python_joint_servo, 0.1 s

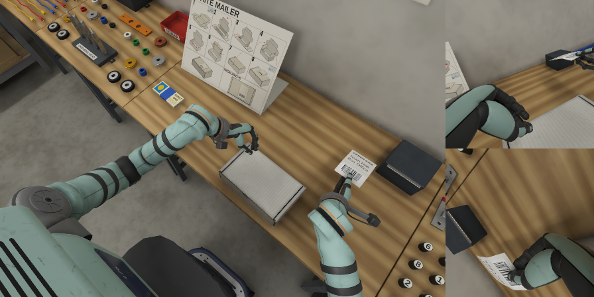R joints 36 37 -28 109 44 -86 -115, 594 -196 988, 99 11 -5, -5 0 -100, 0, tips 12 32 104, 17 40 105, 4 41 105. L joints 37 22 -17 109 68 -96 75, 510 62 989, -7 -52 -85, -99 12 0, 4, tips 13 -31 104, 17 -48 106, 3 -48 105. Torso joints 283. Base. Camera 213 -143 1678, 32 35 -88, 63 -77 -8
right.servo_j([0.626, 0.645, -0.491, 1.895, 0.774, -1.506, -2.005])
right.gripper.move(0.000)
right.move_thumb(0.012, 0.032, 0.104)
right.move_index(0.017, 0.040, 0.105)
right.move_middle(0.004, 0.041, 0.105)
left.servo_j([0.640, 0.381, -0.297, 1.905, 1.188, -1.683, 1.303])
left.gripper.move(0.004)
left.move_thumb(0.013, -0.031, 0.104)
left.move_index(0.017, -0.048, 0.106)
left.move_middle(0.003, -0.048, 0.105)
torso.move(0.283)
base.move(0.000, 0.000, 0.000)

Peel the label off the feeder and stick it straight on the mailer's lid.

right.servo_j([0.599, 0.562, -0.542, 1.998, 0.740, -1.660, -1.880])
right.move_thumb(0.014, 0.046, 0.099)
right.move_index(0.016, 0.031, 0.101)
right.move_middle(0.004, 0.037, 0.103)
left.move_thumb(0.013, -0.031, 0.105)
left.move_middle(0.003, -0.047, 0.105)
